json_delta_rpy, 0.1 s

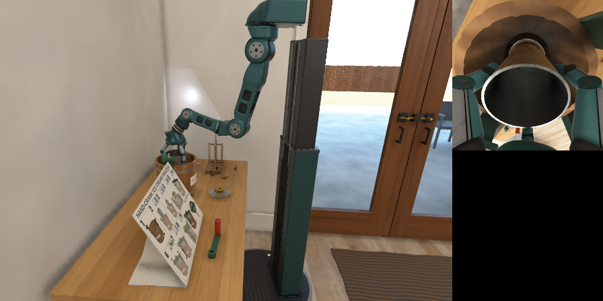R 456 -156 192, 0 1 -100, -100 -8 0, 102, tips 0 -62 153, 51 29 153, -50 29 153. Base. Camera 314 1166 710, -8 -94 -33, -100 8 1

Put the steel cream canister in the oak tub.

{"arm": {"position": {"x": 0.0, "y": -0.1, "z": -2.5}, "grip": 0.59, "index": {"index_x": 0.0, "index_y": 0.0, "index_z": -1.0}}}
